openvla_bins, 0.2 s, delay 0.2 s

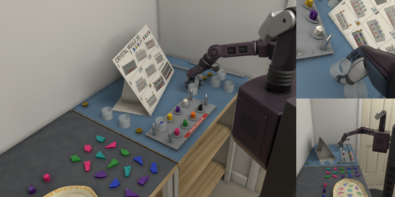R 220 -57 1337, 6 82 57, -100 3 5, 27, tips 12 13 104, 13 68 105, 5 36 57, -8 34 51, -17 33 46. Base. Camera 759, -6 -82 -57

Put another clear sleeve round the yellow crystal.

124 109 109 128 128 128 38 128 128 128 128 128 128 128 128 127 128 128 128 128 128 127 128 128 128
